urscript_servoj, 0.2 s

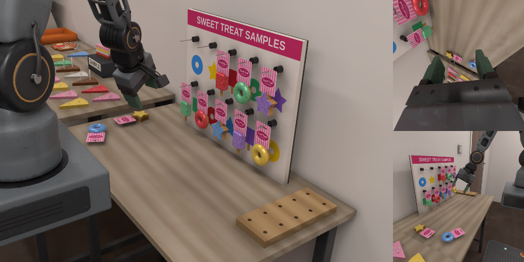R joints -31 21 133 5 -1 92, 415 214 185, 40 24 -89, -82 -34 -46, 66. Torso joints 542. Camera -63 -700 571, 52 73 -43, 82 -57 3
servoj([-0.5436, 0.3601, 2.3162, 0.0937, -0.0185, 1.6074])
rq_move(76)
set_torso([0.542])

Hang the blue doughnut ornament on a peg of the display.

servoj([-0.6162, 0.4072, 2.2492, -0.0580, 0.0966, 1.9618])
